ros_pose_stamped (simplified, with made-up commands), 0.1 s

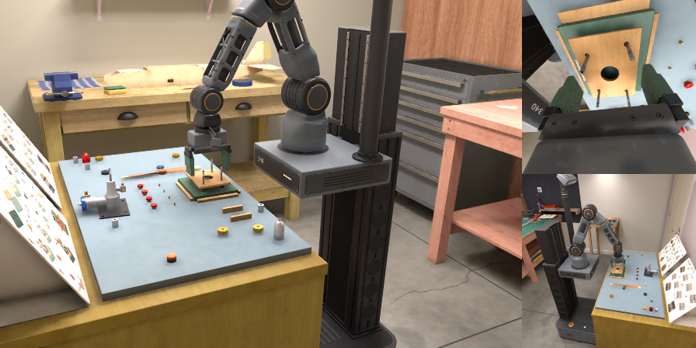R 389 43 84, 0 2 -100, 100 4 0, 94. Base. Camera 852 1285 550, -42 -84 -34, -90 44 2
pose: {position: {x: 0.3892, y: 0.0432, z: 0.0837}, orientation: {x: -0.693, y: -0.721, z: -0.004, w: 0.007}}
gripper: {position: 0.0940}
base: {forward: 0.0000, left: 0.0000, turn_left: 0.000}

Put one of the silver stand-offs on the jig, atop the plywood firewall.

pose: {position: {x: 0.3849, y: 0.0704, z: 0.1148}, orientation: {x: -0.615, y: -0.788, z: -0.020, w: 0.028}}
gripper: {position: 0.0540}
base: {forward: 0.0002, left: 0.0000, turn_left: 0.001}
